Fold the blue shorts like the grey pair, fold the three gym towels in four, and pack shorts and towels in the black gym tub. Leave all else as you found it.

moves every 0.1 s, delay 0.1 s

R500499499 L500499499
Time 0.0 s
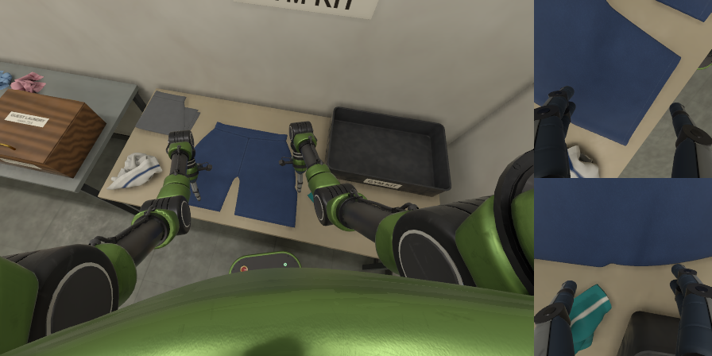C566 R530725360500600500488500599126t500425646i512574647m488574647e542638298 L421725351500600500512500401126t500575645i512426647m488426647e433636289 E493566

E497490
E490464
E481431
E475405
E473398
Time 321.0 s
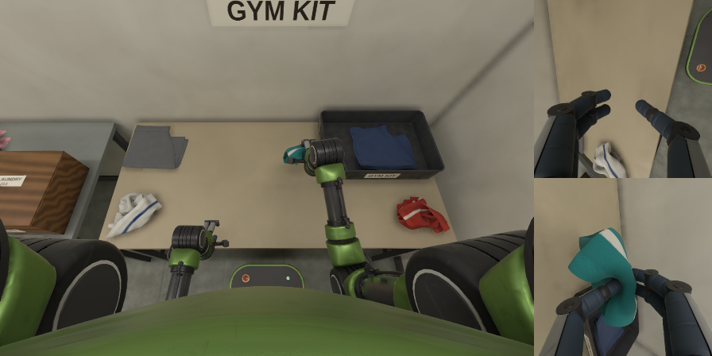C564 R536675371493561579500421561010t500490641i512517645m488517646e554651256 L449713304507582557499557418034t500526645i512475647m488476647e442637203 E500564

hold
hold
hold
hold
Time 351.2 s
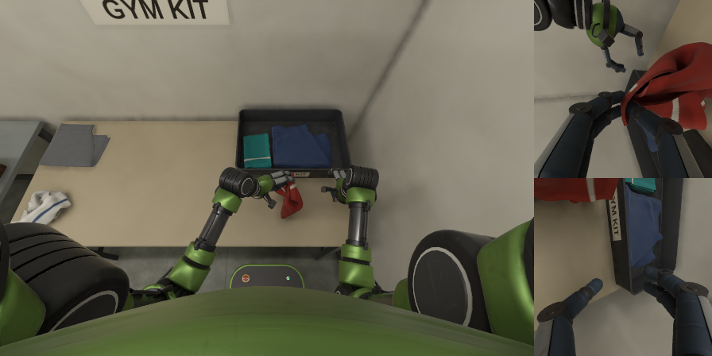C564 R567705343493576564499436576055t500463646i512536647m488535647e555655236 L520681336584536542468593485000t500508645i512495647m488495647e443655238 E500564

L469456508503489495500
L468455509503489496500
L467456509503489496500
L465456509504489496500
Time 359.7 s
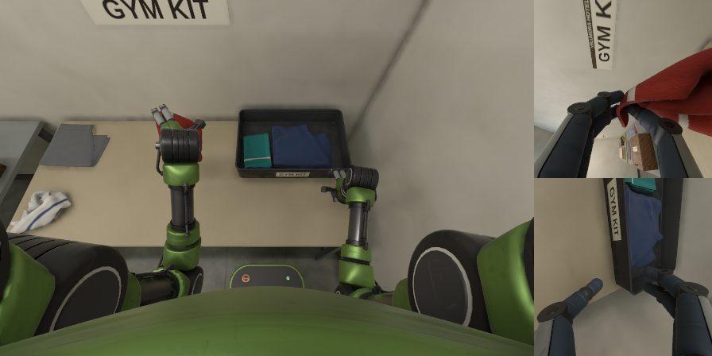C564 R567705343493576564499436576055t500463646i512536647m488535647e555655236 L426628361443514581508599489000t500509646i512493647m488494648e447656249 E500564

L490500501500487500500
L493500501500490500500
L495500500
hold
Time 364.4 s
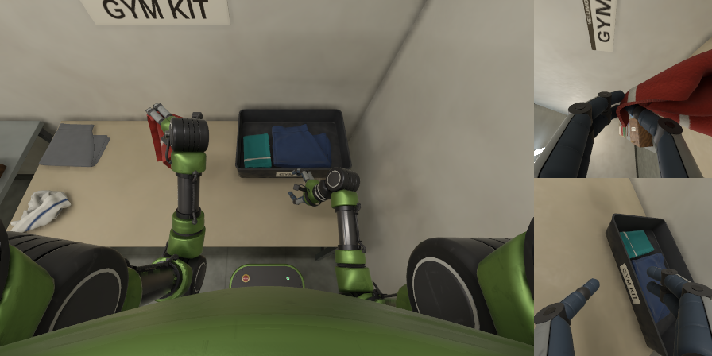C564 R526699338454566559529448580065t500458646i512541647m488540647e557655233 L422628362430514570510599490000t500509646i512493647m488494648e448655256 E500564

R447492494498499521500
R447492494498499521500
R448492495498499521500
R448492496498498521500
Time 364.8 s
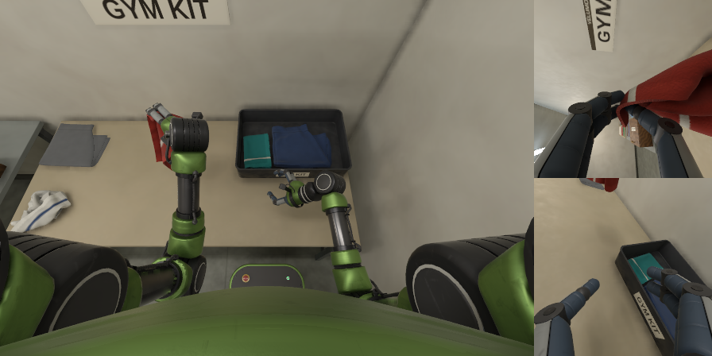C564 R507696337439555557540459582065t500458646i512541647m488540647e558655233 L422628362430514570510599490000t500509646i512493647m488494648e448655256 E500564

R448493496498498522500
R448493496498498522500
R449494496499498522500
R449493497499498522500
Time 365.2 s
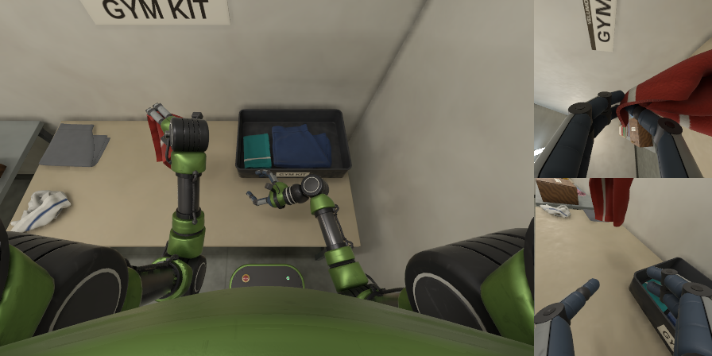C564 R489693335426539555547472584065t500458646i512541647m488540647e559655236 L422628362430514570510599490000t500509646i512493647m488494648e448655256 E500564

R449494497499498522500
R449493497499498522500
R452494497499498520500
R456494498499498519500
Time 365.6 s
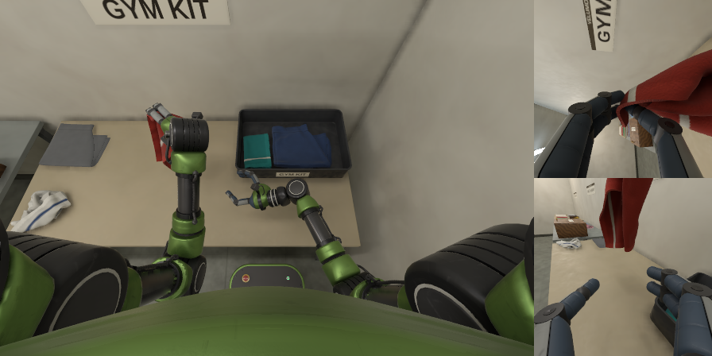C564 R471690334417520552551486585065t500458646i512541647m488540647e558656242 L422628362430514570510599490000t500509646i512493647m488494648e448655256 E500564

R462496498499498516500
R468496498499499514500
R475497498499499510500
R482497498499499508500
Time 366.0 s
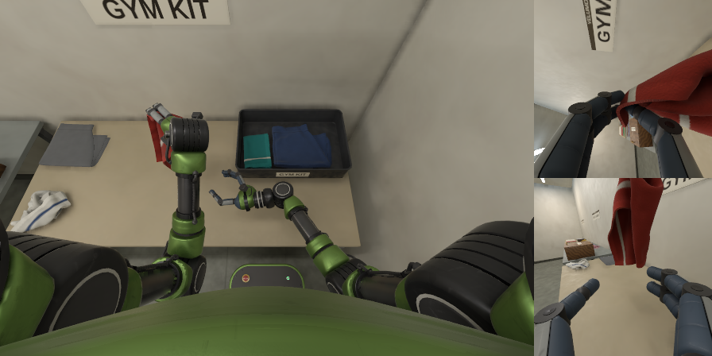C564 R458683333414506550550496586065t500458646i512541647m488540647e554650249 L420623360430514570510599490000t500509646i512493647m488494648e448649255 E500564

R490498498
hold
hold
hold
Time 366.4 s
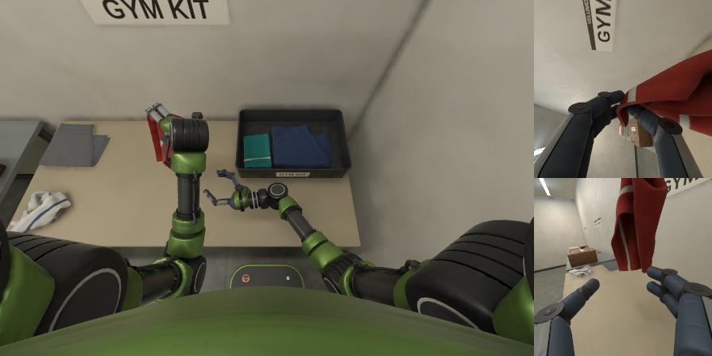C564 R453682333413500550550500587065t500458646i512541647m488540647e552650252 L420623360430514570510599490000t500509646i512493647m488494648e448649255 E500564

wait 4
R501499498
hold
hold
hold
R493496501501501500500t500504500i500496500m500496500
R486493504t500512500i500488500m500488500
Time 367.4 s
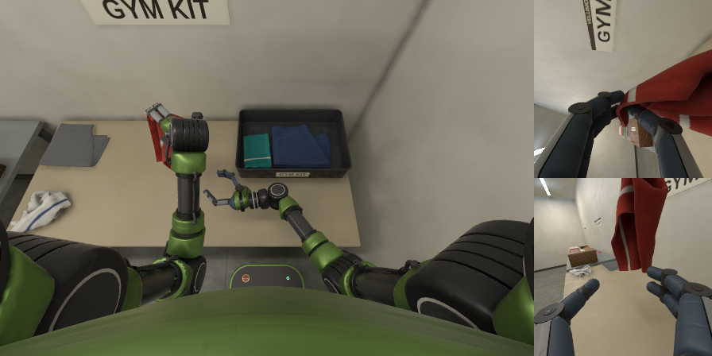C564 R453682332413500550550500587065t500458646i512541647m488540647e552650251 L420623360430514570510599490000t500509646i512493647m488494648e448649255 E500564

R475487507500502500500t500512500i500488500m500488500
R469485510500503500500t500504499i500497499m500497499
R464482511500504500500t500515496i500488497m500488497
R463482511500504500500t500505499i500496499m500496499
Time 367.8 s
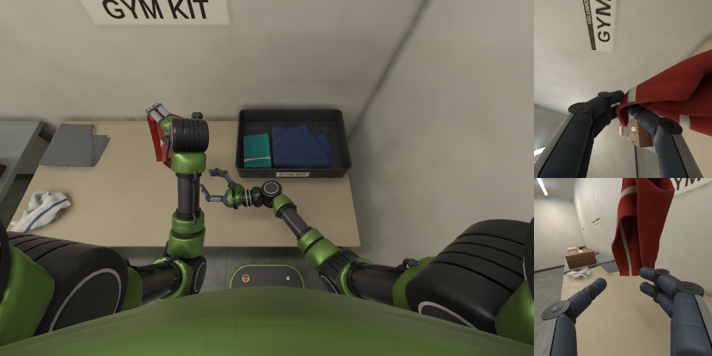C564 R447685336415500552552500585045t500469646i512531647m488530647e550655255 L422628361430514570510599490000t500509646i512493647m488494648e448655256 E500564

R463481511500504500500t500516496i500488498m500488498
R464482510500503500500t500495502i500502502m500502502
R469484509500503500500
R475487507
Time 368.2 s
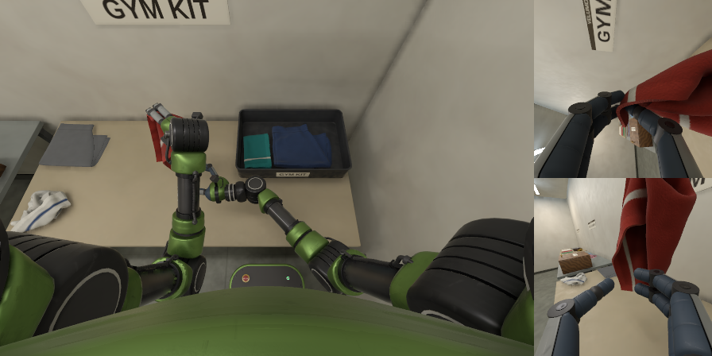C564 R433673339417500555555500583025t500480643i512523645m488522645e543648260 L420623360430514570510599490000t500509646i512493647m488494648e448649255 E500564

R486492503
R494496501i500501500
hold
hold
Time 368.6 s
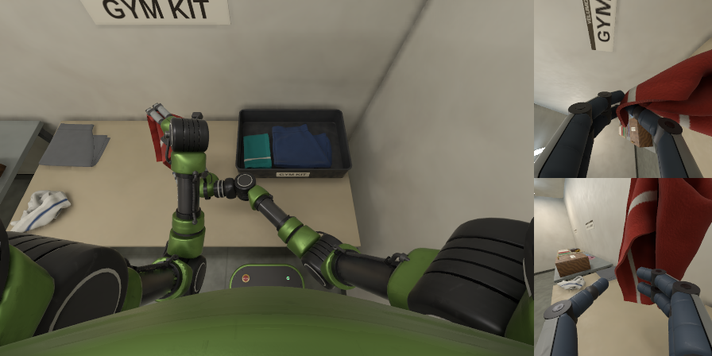C564 R427670341418500557557500582039t500471645i512527647m488527647e540647262 L420623360430514570510599490000t500509646i512493647m488494648e448649255 E500564

hold
R495498503
R489496507
R481494512
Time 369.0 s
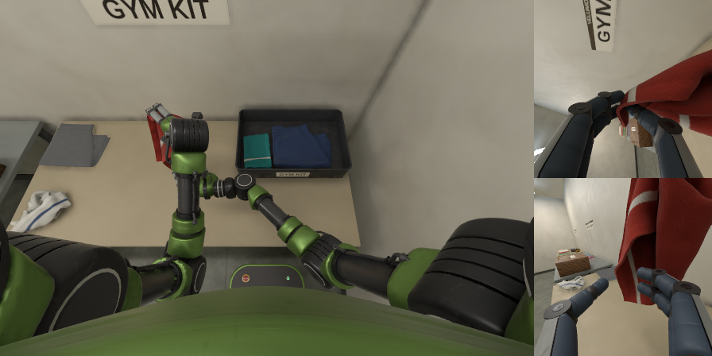C564 R426670341418500557557500582039t500471645i512528647m488527647e539647263 L420623360430514570510599490000t500509646i512493647m488494648e448649255 E500564

R477495515500501500500
R474493517
R475494517
R478494516
